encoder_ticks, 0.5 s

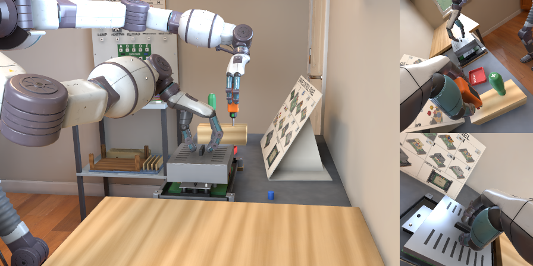R joints 83 28 -80 109 27 -85 78, 700 42 84, 6 0 -100, 100 0 6, 29, tips 22 33 153, 34 82 154, 9 83 154. L joints 110 56 -106 57 136 -80 -97, 751 511 141, -2 0 -100, -2 100 0, 40, tips 22 -25 153, 33 -85 155, 9 -85 155. Torso joints 503. Base. Camera 910 -1203 448, -16 95 -25, 99 16 -2
2992,2366,1137,3285,2354,1077,2931,29,22,33,153,34,82,154,9,83,154,3294,2688,845,2697,3600,1140,947,40,22,-25,153,33,-85,155,9,-85,155,503,0,0,2048

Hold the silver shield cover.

2986,2366,1135,3282,2349,1082,2931,29,22,33,153,34,83,154,9,83,154,3363,2700,843,2716,3591,1091,993,57,22,-16,153,33,-97,154,9,-97,154,504,0,0,2048
